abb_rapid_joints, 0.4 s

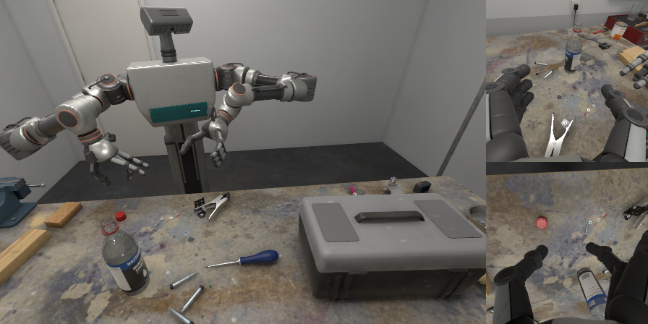R joints 59 55 -49 134 88 -101 -4, 475 -250 180, 5 18 -98, 23 95 19, 56, tips 0 -38 145, 23 102 130, 0 36 146, -23 102 129. L joints 86 45 -84 125 -140 44 -32, 555 22 261, 66 -65 -38, -70 -72 3, 103, tips 0 61 145, 23 -60 147, 0 -60 147, -23 -60 147. Torso joints 770. Base. Camera 1201 -32 614, -82 25 -52, 31 95 -3
T_ROB_R: MoveAbsJ [58.9,55.5,-48.8,134.3,88.1,-101.4,-3.9], vmax, fine, tool0;
T_ROB_R: g_MoveTo 56.0;
T_ROB_R: Set_thumb [0.0,-38.0,145.0];
T_ROB_R: Set_index [23.0,102.1,129.7];
T_ROB_R: Set_middle [0.0,35.8,146.3];
T_ROB_R: Set_ring [-23.0,102.1,129.0];
T_ROB_L: MoveAbsJ [86.5,45.3,-83.7,125.4,-140.2,43.7,-31.9], vmax, fine, tool0;
T_ROB_L: g_MoveTo 103.4;
T_ROB_L: Set_thumb [0.0,61.5,144.9];
T_ROB_L: Set_index [23.0,-59.6,146.8];
T_ROB_L: Set_middle [0.0,-59.6,146.8];
T_ROB_L: Set_ring [-23.0,-59.6,146.8];
Set_torso [770.0];
Set_base [0.0,0.0,0.0];

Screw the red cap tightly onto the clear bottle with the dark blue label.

T_ROB_R: MoveAbsJ [55.4,57.0,-55.1,133.8,80.4,-103.6,-27.5], vmax, fine, tool0;
T_ROB_R: Set_thumb [0.0,-37.2,145.0];
T_ROB_R: Set_index [23.0,102.9,129.3];
T_ROB_R: Set_middle [0.0,35.6,146.6];
T_ROB_R: Set_ring [-23.0,103.1,128.6];
T_ROB_L: MoveAbsJ [79.2,30.7,-84.2,110.3,-154.2,38.8,-29.4], vmax, fine, tool0;
T_ROB_L: g_MoveTo 103.8;
T_ROB_L: Set_thumb [0.0,61.7,144.5];
T_ROB_L: Set_index [23.0,-59.7,147.0];
T_ROB_L: Set_middle [0.0,-59.7,147.0];
T_ROB_L: Set_ring [-23.0,-59.7,147.0];
Set_base [0.0,-0.1,0.0];
